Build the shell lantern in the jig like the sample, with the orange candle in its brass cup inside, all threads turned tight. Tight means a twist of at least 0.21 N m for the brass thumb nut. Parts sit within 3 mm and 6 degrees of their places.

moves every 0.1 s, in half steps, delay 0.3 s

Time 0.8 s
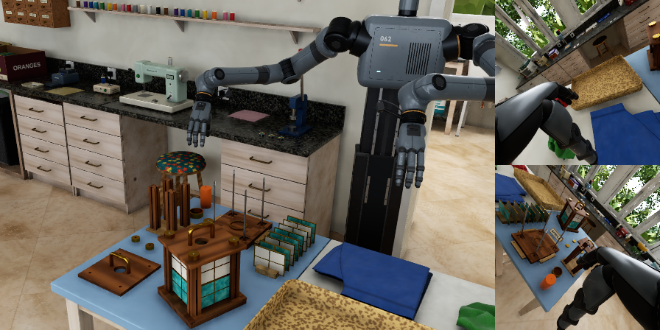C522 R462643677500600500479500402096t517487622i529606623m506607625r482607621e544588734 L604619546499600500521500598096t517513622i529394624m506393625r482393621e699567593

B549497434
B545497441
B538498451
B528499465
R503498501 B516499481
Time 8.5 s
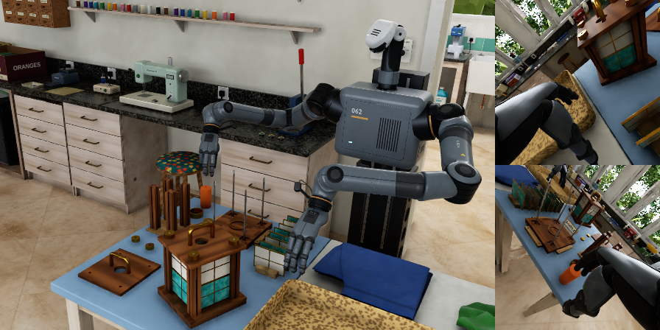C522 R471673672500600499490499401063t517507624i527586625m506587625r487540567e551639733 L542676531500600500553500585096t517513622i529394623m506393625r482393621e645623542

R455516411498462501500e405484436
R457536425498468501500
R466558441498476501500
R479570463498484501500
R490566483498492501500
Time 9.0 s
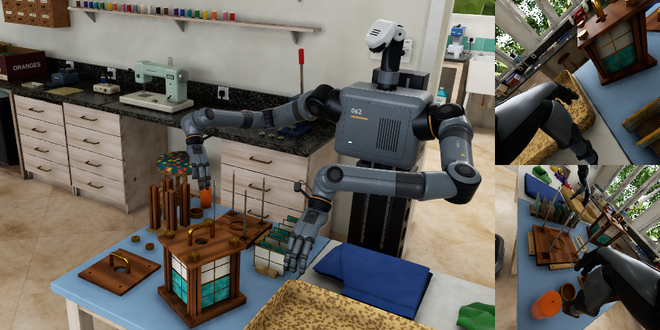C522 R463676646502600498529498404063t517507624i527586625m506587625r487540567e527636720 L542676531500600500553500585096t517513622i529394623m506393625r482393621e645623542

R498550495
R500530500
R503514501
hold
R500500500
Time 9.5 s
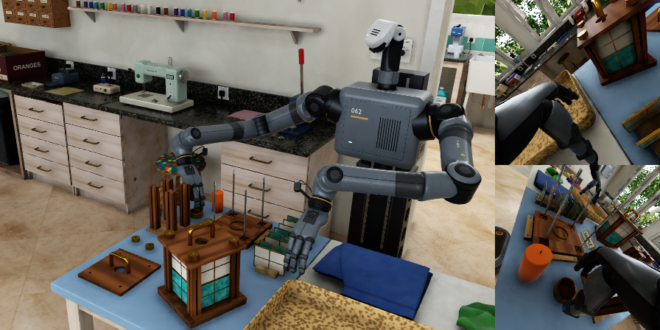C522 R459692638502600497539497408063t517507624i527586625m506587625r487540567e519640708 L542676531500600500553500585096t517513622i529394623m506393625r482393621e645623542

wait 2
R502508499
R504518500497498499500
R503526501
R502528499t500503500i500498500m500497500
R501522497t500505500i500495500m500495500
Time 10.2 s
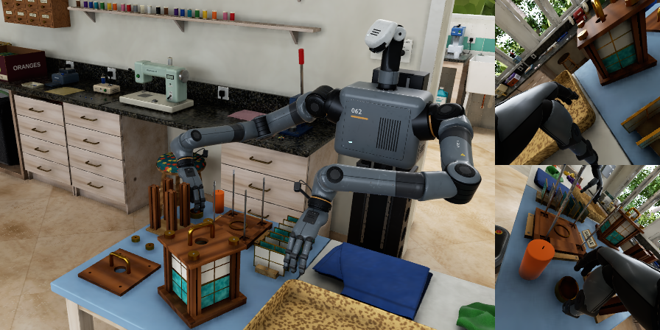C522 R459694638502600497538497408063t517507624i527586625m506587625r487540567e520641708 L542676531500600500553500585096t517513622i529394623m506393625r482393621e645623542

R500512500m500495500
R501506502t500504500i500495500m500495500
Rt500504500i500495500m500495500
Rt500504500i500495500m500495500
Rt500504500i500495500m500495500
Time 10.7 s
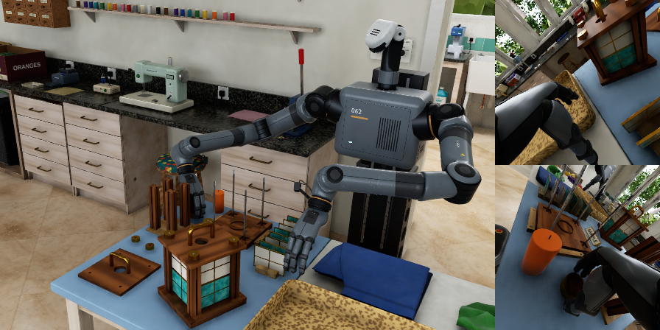C522 R460700638502600496539495408055t517511624i527583625m506583625r487540567e520643706 L542676531500600500553500585096t517513622i529394623m506393625r482393621e645623542

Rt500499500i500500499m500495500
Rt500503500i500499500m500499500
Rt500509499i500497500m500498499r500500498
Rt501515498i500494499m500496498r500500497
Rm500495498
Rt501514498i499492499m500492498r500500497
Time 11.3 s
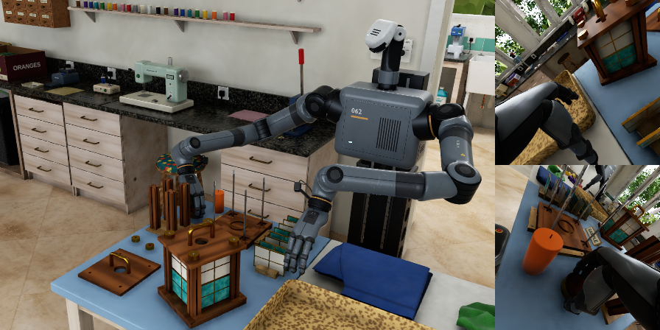C522 R460700638502600496539496408047t517514624i526578625m506577625r487540566e520643706 L542676531500600500553500585096t517513622i529394623m506393625r482393621e645623542

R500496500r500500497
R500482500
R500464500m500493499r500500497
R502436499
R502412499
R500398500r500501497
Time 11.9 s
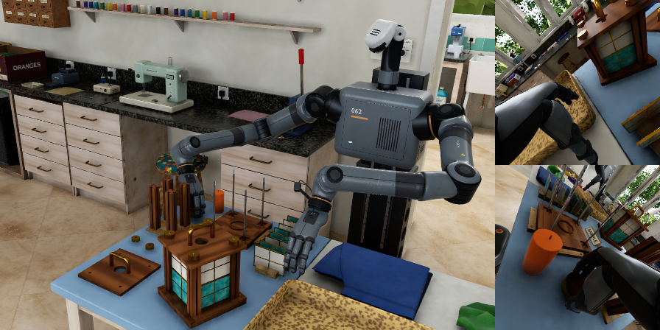C522 R460699638502600496539496408045t517515623i526577625m506576624r487540562e520642707 L542676531500600500553500585096t517513622i529394623m506393625r482393621e645623542

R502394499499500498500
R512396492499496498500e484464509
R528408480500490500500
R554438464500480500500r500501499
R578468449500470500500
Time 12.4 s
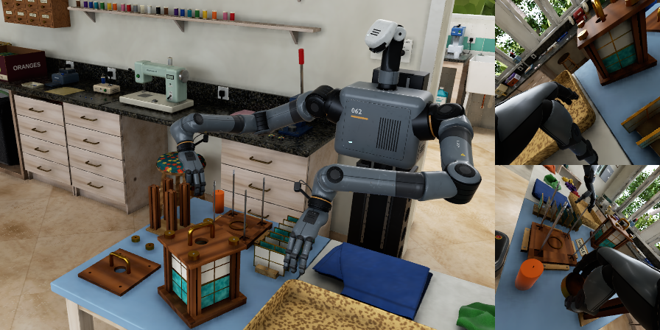C522 R460675638502600496539495408045t517515623i526577625m506577625r487541558e518636710 L542676531500600500553500585096t517513622i529394623m506393625r482393621e645623542

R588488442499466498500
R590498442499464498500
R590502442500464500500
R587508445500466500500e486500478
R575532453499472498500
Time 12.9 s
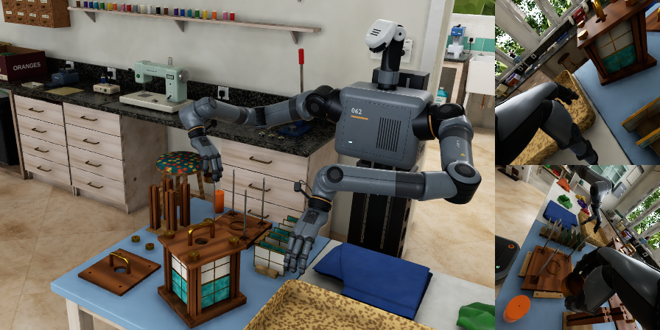C522 R476660627503600497558496419045t517515623i526577625m506576625r486542556e516632710 L542676531500600500553500585096t517513622i529394623m506393625r482393621e645623542

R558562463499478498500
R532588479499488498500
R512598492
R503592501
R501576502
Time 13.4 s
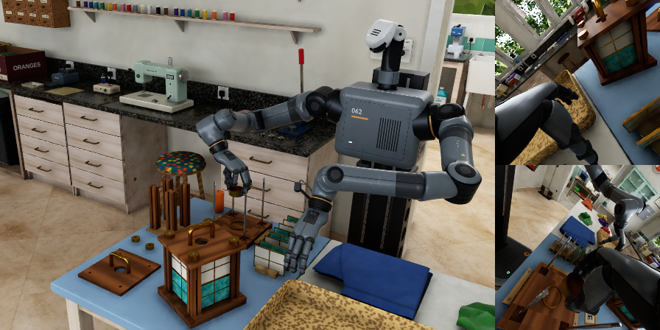C522 R498668613504600498579496439045t517515623i526577625m506576625r486542556e513635704 L542676531500600500553500585096t517513622i529394623m506393625r482393621e645623542

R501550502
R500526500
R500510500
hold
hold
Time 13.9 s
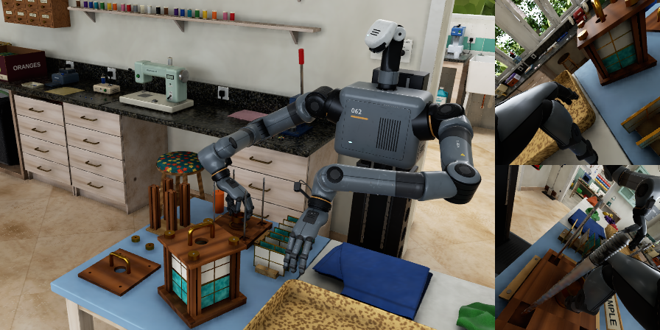C522 R499690613505600498580495440045t517515623i526577625m506576625r486542556e517642702 L542676531500600500553500585096t517513622i529394623m506393625r482393621e645623542

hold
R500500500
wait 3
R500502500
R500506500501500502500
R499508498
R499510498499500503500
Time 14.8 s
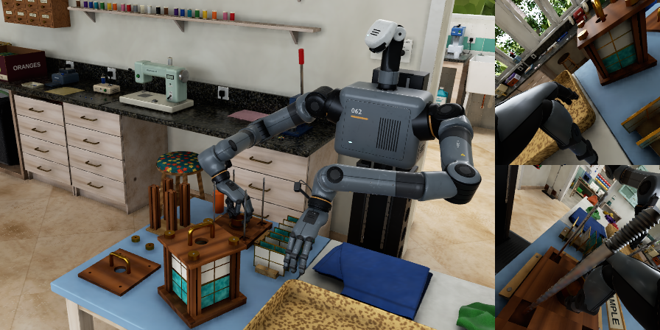C522 R499692612505600498580495440045t517515623i526577625m506576625r486542556e517642702 L542676531500600500553500585096t517513622i529394623m506393625r482393621e645623542

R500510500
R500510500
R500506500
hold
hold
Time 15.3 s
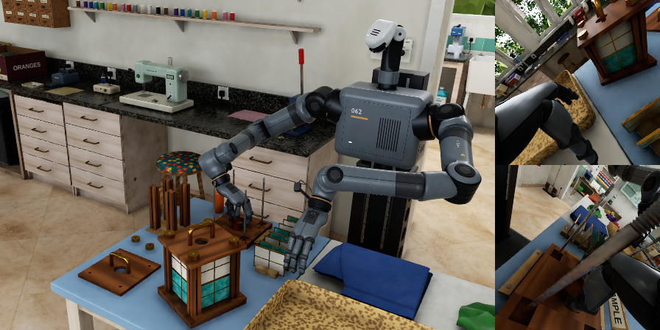C522 R499694612503600497580496440045t517515623i526577625m506576625r486542556e517643702 L542676531500600500553500585096t517513622i529394623m506393625r482393621e645623542

Rt501509499i500495499m500496499
Rt500502500i500499500m500499500
Rt500499500i500501500m500501500
R500498500t500499500i500502500m500502500
Rt500498500i500502500m500502500
Rt500498500i500503500m500503500
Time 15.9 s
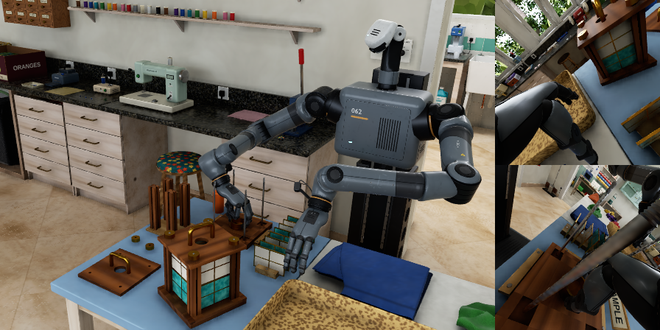C522 R499695612503600497580496440047t517514624i526578625m506577625r486542556e518643702 L542676531500600500553500585096t517513622i529394623m506393625r482393621e645623542

Rt500496500i500504500m500505500r500499502
Rr500499505
R500492500t500498500r500498508e498488501 L500492500e500492500
R500478500e498476501 L500478500e500480500
R501464502r500499505e500466500 L500464500e500466500
R503454501r500500503e500458500 L501454502e500456500
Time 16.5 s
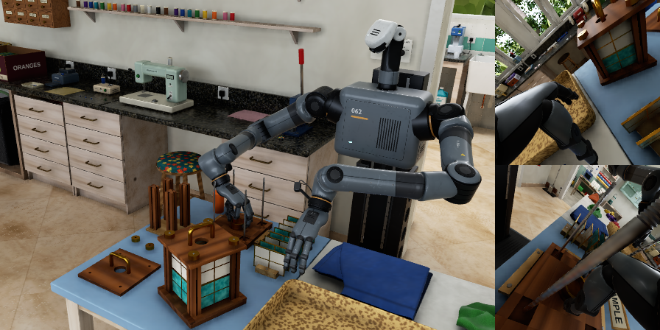C522 R499695612503600497580496440056t517510624i527583625m506583625r487541558e517643702 L542676531500600500553500585096t517513622i529394623m506393625r482393621e645623542

R503446501e498452501 L500446500e501450497
R500452500e498456501 L502452499e499454498
R500460500e499460498 L500460500e500460500
R500460500e499460498 L500460500e500460500
R500460500e500460500 L500460500e500460500
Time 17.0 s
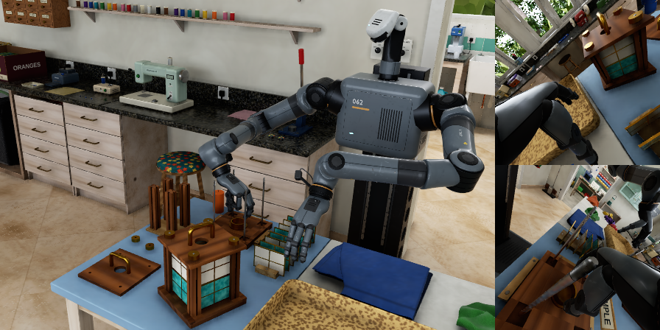C522 R499684612503600497580496440057t517510624i527583625m506583625r487540566e517633702 L542666531500600500553500585096t517513622i529394623m506393625r482393621e645613541

R500462500e500460500 L500460500e500462500
R500462500e499460498 L500462500e500462500
R500460500e500460500 L500462500e500460500
R500464500e502462499 L500464500e500462500
R500474500e503464497 L500472500e501466502
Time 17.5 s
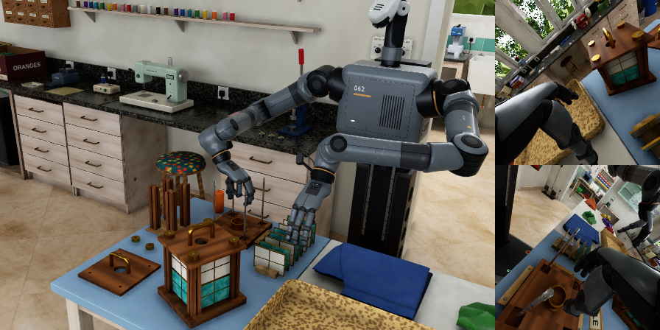C522 R499673612503600497580496440057t517510624i527583625m506583625r487540566e517622702 L542654531500600500553500585096t517513622i529394623m506393625r482393621e645602541

R500488500 L500488500
hold
hold
L500496500
hold
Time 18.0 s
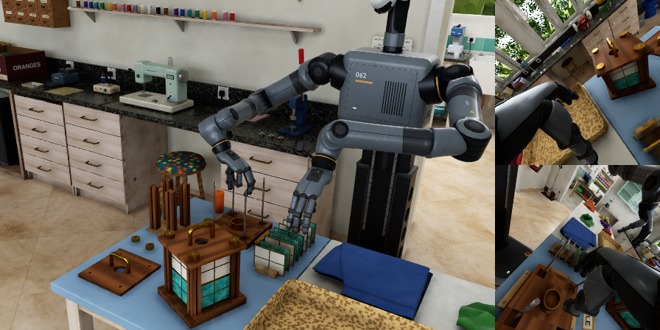C522 R499665612503600497580496440057t517510624i527583625m506583625r487540566e517612702 L542646531500600500553500585096t517513622i529394623m506393625r482393621e645593542

Rt500502500i500498500m500498500
R501486502t500504500
R501470502t500501500i500499500
R498446505t500501500
R492424512
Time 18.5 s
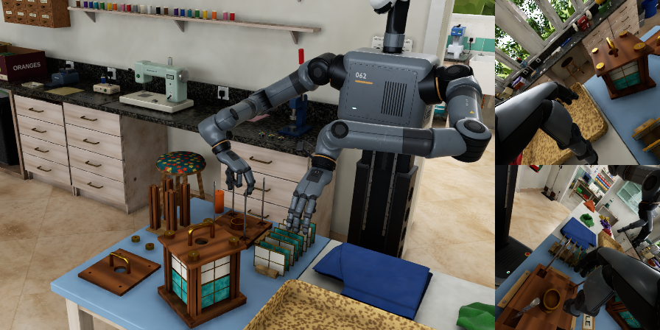C522 R499665612503600497580496440057t517510624i527583625m506583625r487540566e517613702 L542646531500600500553500585096t517513622i529394623m506393625r482393621e645593542

R480430538503500501500
R464454567
R455480584503500501500
R451494590503500501500
R452502592503500501500
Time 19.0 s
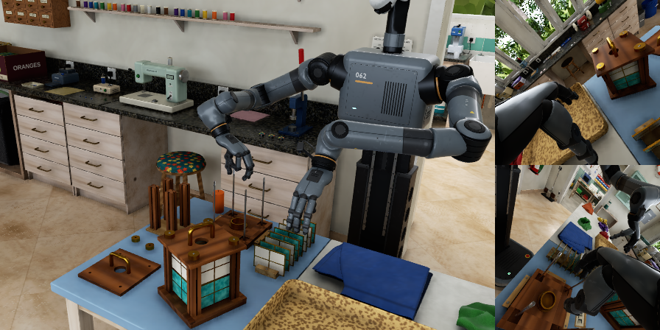C522 R496650616502600498580497440054t517512624i527582625m506582625r487540566e516607706 L542646531500600501553500585096t517513622i529394623m506393625r482393621e645593542

R453508590505500502500
R461532573
R470564555
R482588532503500501500
R494598511
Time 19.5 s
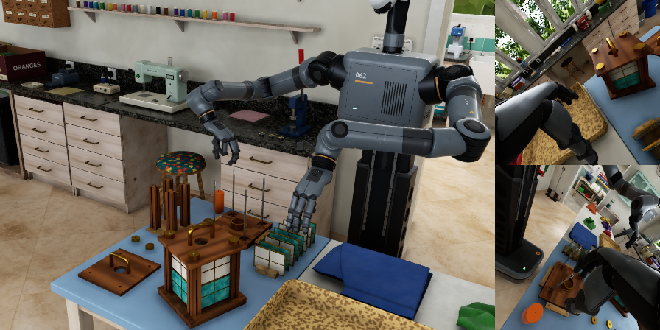C522 R484648641501600500580499440054t517512624i527582625m506582625r487540566e521603716 L542646531500600501553500585096t517513622i529394623m506393625r482393621e645593542

R498590501
R502576499
R502552499
R502528499
R500512500
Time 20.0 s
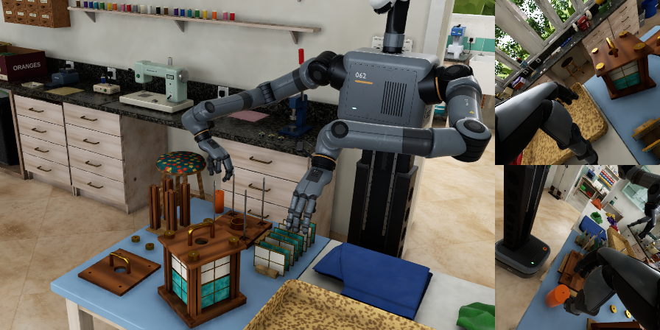C522 R479670649501600501580500440054t517512624i527582625m506582625r487540566e524608715 L542646531500600500553500585096t517513622i529394623m506393625r482393621e645593542

hold
hold
hold
hold
R500510500
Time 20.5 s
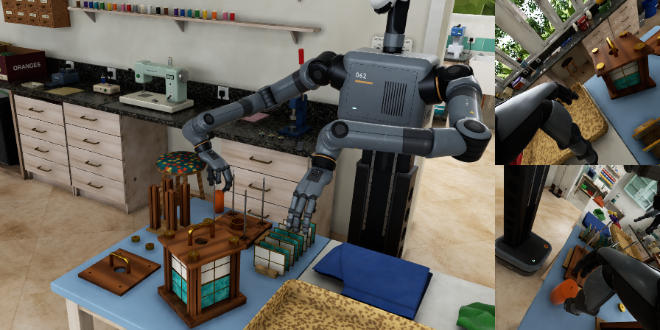C522 R480678649501600501580500440054t517512624i527582625m506582625r487540566e524611713 L542646531500600500553500585096t517513622i529394623m506393625r482393621e645593542

R503522501499500503500
R503530501
R501534502t500503500i500497500m500497500
R500528500t500505500i500495500m500495500
R500518500m500495500
Rt500504500i500495500m500494500
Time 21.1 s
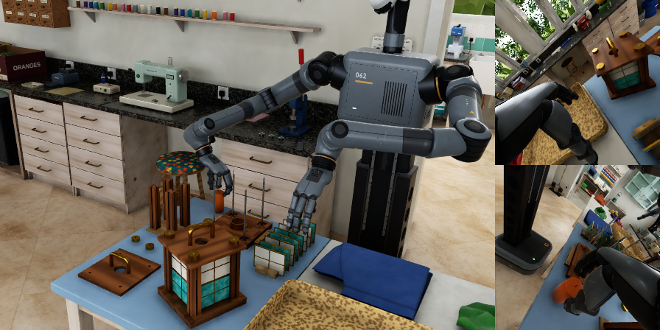C522 R480684649500600501580501440053t517512624i527582625m506582625r487540566e525613712 L542646531500600500553500585096t517513622i529394623m506393625r482393621e645593542

Rt500504500i500495500m500494500
Rt500504500i500495500m500494500
R500500500t500504500i500495500m500494500
Rt500499500i500495500m500500499
Ri500495500m500500499
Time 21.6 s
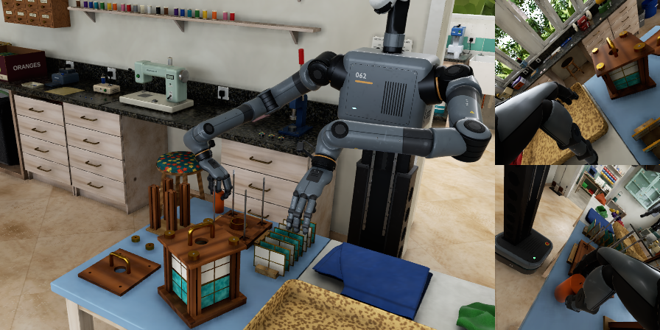C522 R480687649499600501580501440040t517518624i526574625m506573625r487540566e525614711 L542646531500600500553500585096t517513622i529394623m506393625r482393621e645593542

Rt500504500i500499500m500497499
Rt501510499i500499500m500494499r500500498
Rr500500497
Rt501510498i500497499
Rt501510498m500494499r500500497
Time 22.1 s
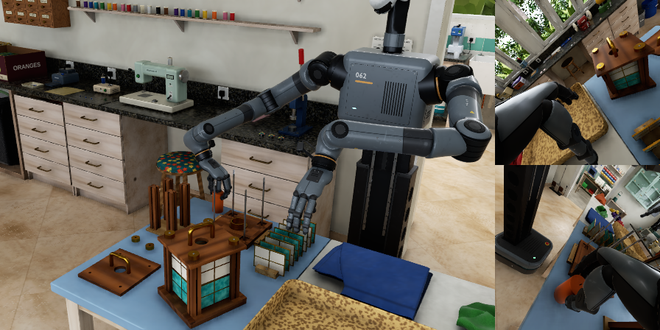C522 R480687649499600501580501440037t517518624i526570625m506572624r487540566e525614711 L542646531500600500553500585096t517513622i529394623m506393625r482393621e645593542

Rr500500497
R502498499i500496499m500494498
R502484499t500510498r500500497
R500464500
R500434500t500511498m500494498r500501497
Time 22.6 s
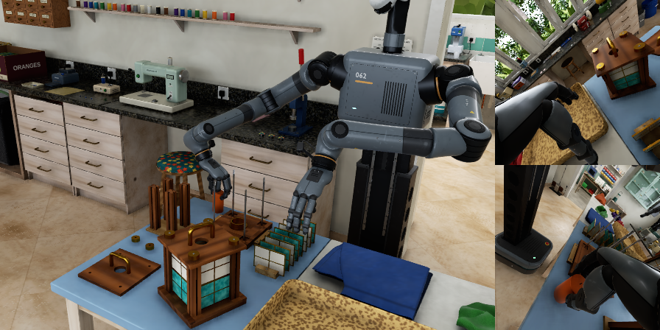C522 R480687649499600501580501440035t517519623i526571625m506571625r487540562e525614711 L542646531500600500553500585096t517513622i529394623m506393625r482393621e645593542

R501408502e491464524
R500396500t501512498i500496499m500493498r500501498e490460522
R500392500t501513498i500495499m500492498r500501498e490464518
R500392500r500501499e491466515
R502392499r500501499
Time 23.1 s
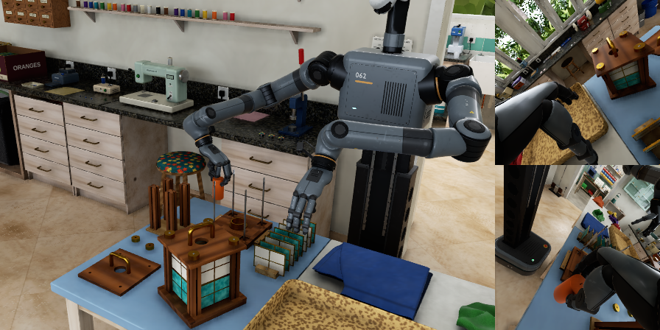C522 R480670649499600501580502440035t517519623i526570624m506571625r487541558e524609715 L542646531500600500553500585096t517513622i529394623m506393625r482393621e645593542

R503392497
R506396489
R520420462
R536446433
R546472413e470488472
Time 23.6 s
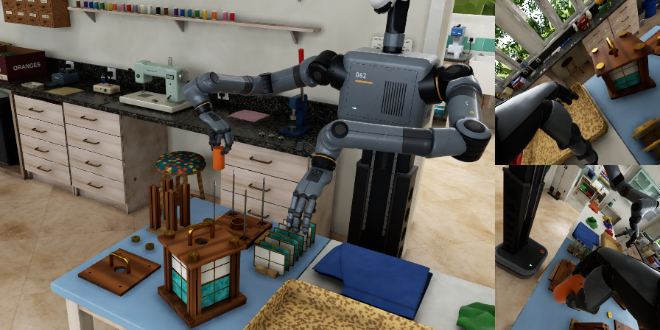C522 R480640649499600501580502440035t517520623i526570624m506571625r486542556e522600719 L542646531500600500553500585096t517513622i529394623m506393625r482393621e645593542

R551492404e466488465
R551502404499500498500
R551510409
R541538426
R531570447
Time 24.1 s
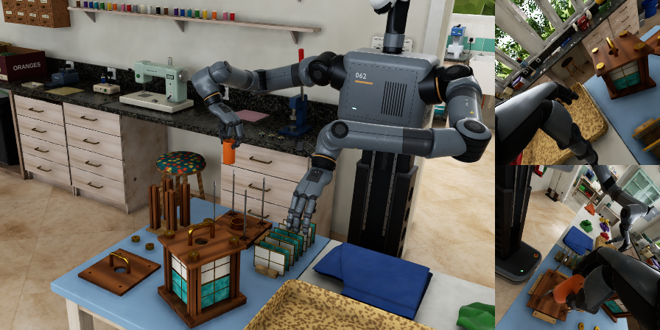C522 R491630628499600502580502440035t517520623i526570624m506571625r486543556e515596713 L542646531500600500553500585096t517513622i529394623m506393625r482393621e645593542

R515594471
R502608490
R500612500
R501608502498498501500
R501594502
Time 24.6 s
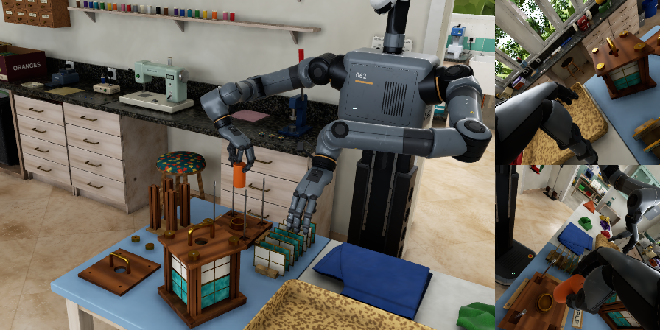C522 R499647612500600502580501440035t517520623i526570624m506571625r486543556e511600704 L542646531500600500553500585096t517513622i529394623m506393625r482393621e645593542

R500578500
R500552500
R502528499
hold
R501502502
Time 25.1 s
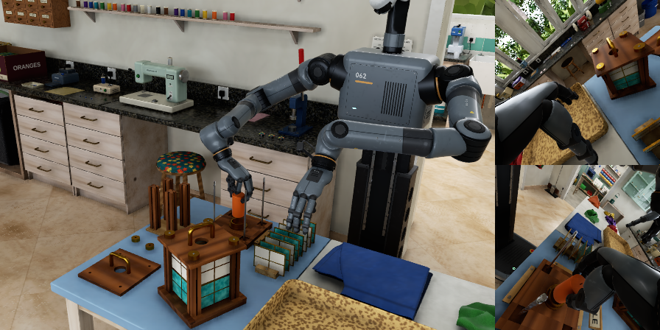C522 R499673613500600501580501441035t517520623i526570624m506571625r486543556e515610702 L542646531500600500553500585096t517513622i529394623m506393625r482393621e645593542

hold
R500498500
hold
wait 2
R503500501498500501500
R503504501492500501500
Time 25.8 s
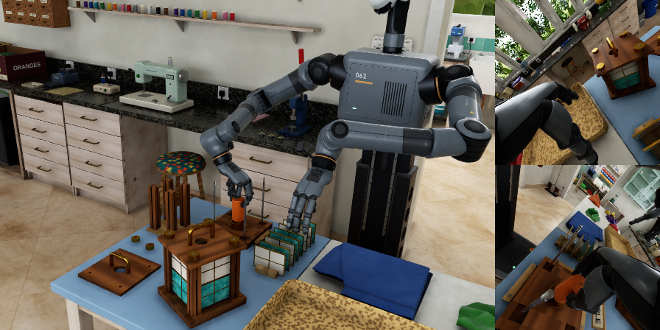C522 R499675612500600501580501441035t517520623i526570624m506571625r486543556e516611701 L542646531500600500553500585096t517513622i529394623m506393625r482393621e645593542

R503508501491500500500
R503510501496500500500
R500510500
R500510500
R502508499
R502504499
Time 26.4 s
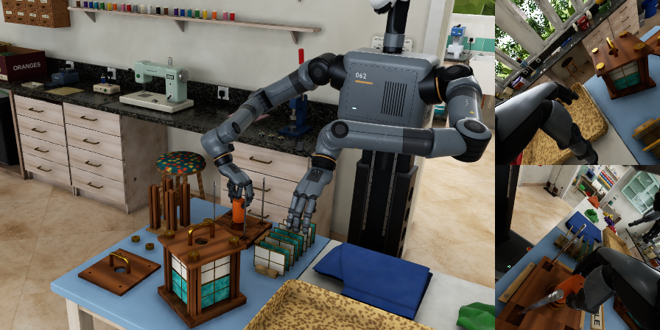C522 R499677612499600496580498441035t517520623i526570624m506571625r486543556e517612702 L542646531500600500553500585096t517513622i529394623m506393625r482393621e645593542

hold
R500500500t502513498m500491497
hold
hold
R500504500
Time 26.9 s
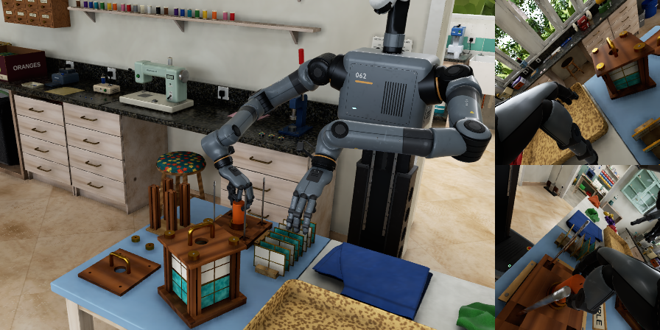C522 R499679612499600496580498441035t517520623i526570624m506571625r486543556e517613702 L542646531500600500553500585096t517513622i529394623m506393625r482393621e645593542

R500508500
R500510500
R500510500
hold
hold
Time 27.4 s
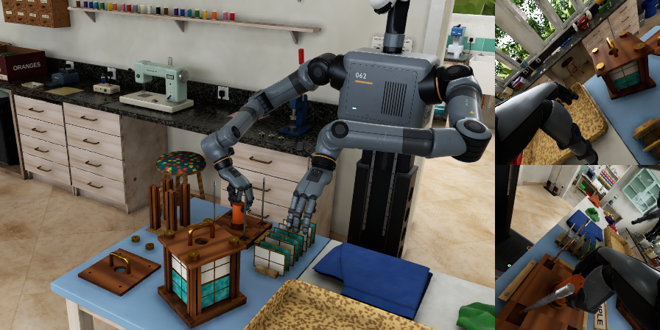C522 R499680612499600496580498441035t518519623i526570624m506571625r486543556e518613702 L542646531500600500553500585096t517513622i529394623m506393625r482393621e645593542

Rt500512498i500496499m500492497
Rt500506499i500498500m500496499
R500498500t500499500i500501500m500500501
Rm500501500
Rt500498500i500502500m500502500
Rt500498500i500502500m500502499
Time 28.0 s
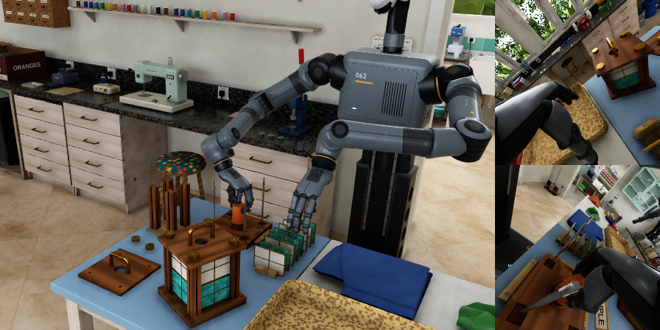C522 R499681612499600496580499441036t517519623i526571624m506571625r486543556e518614701 L542646531500600500553500585096t517513622i529394623m506393625r482393621e645593542

Rt500497500i500503500m500503500
Rt500496500i501506500m500506500r500499504
R501496502t500498500r500499505
R501484502r500500506
R500464500t500505500i500497500m500496500r500499507
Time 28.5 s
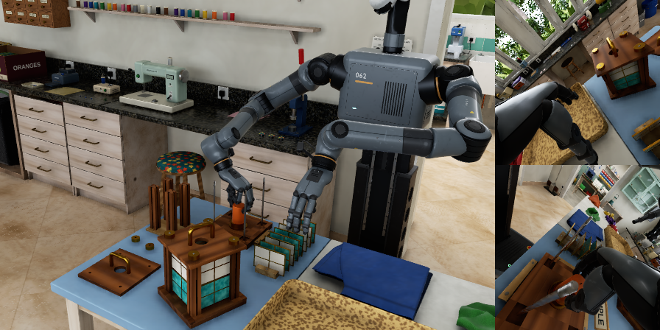C522 R499681612499600496580498441042t517516624i526574624m506575625r486543556e518614701 L542646531500600500553500585096t517513622i529394623m506393625r482393621e645593542

R500436500i500499500m500498499
R500410500t500508499i500497500m500496499r500499502e483462516
R498398501t499500500i500501500m500499500r500499502
R490400502t500503500i500498500m500497500r500499500
R462416504501498497500t500499500m500499500r500500501
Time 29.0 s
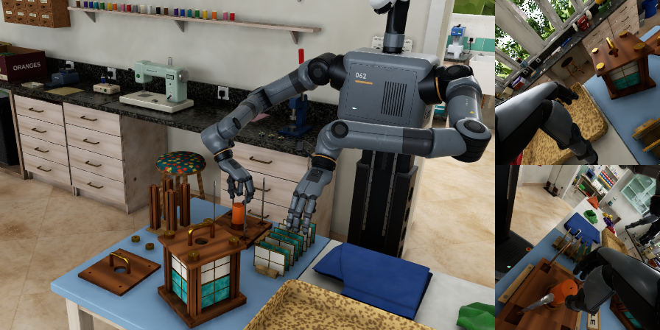C522 R499670612499600496580499441042t517518624i526576625m506576624r487541566e517611703 L542646531500600500553500585096t517513622i529394623m506393625r482393621e645593542

R429438504504496498500t500503500m500499500
R406466505504494498500t500508499i500496500m500497499r500501498
R395490506504492498500t500499500i500499500m500500501r500500501
R393500507503492501500r500500501
R393502507503492501500
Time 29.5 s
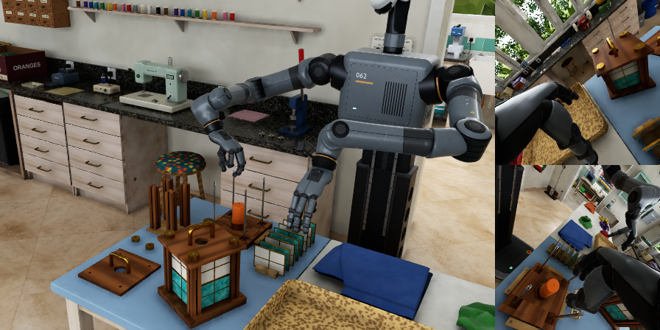C522 R488647614499600497582499442037t517521623i526575624m506574624r487540566e511601703 L542646531500600500553500585096t517513622i529394623m506393625r482393621e645593542

R396508508503492501500
R407518507503494503500m500500499
R436534505503496503500
R466544502
R487538501501498502500
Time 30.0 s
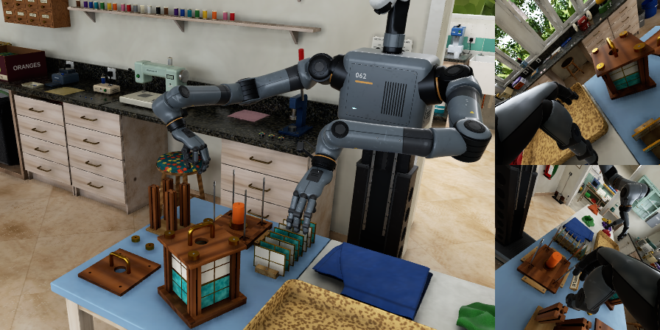C522 R459648616501600499586499449038t517520623i526574625m506574625r487540567e503599684 L542646531500600500553500585096t517513622i529394623m506393625r482393621e645593542

R498524501
R500512500
hold
hold
hold
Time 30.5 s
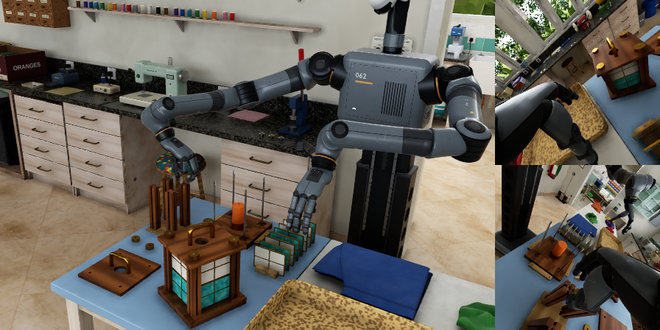C522 R453657616501600500587500451038t517520623i526574625m506574624r487540567e501600673 L542646531500600500553500585096t517513622i529394623m506393625r482393621e645593542

hold
R502510499
R504520498
R502528499
R500532500t500502500i500498500m500498500
R502526499501498502500t500504500i500496500m500496500
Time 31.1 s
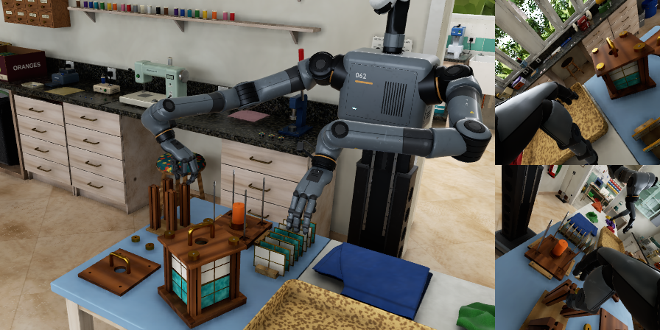C522 R453659616500600500587500451038t517520623i526574625m506574624r487540567e501600673 L542646531500600500553500585096t517513622i529394623m506393625r482393621e645593542

R500516500i500496500m500496500
R500506500500500500500t500504500i500496500m500496500
Rt500503500i500496500m500496500
Rt500503500i500496500m500496500
Rt500503500i500496500m500496500
